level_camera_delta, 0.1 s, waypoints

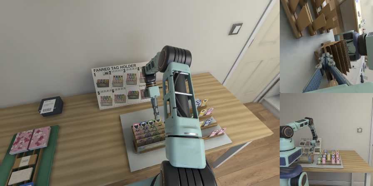R 104 668 466, 19 69 -70, 17 -72 -67, 0. Base. Head -15 45. Camera 783, 0 71 71, 100 0 0

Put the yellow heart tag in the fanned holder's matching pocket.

R502506494500500500499 B500500500 E504500
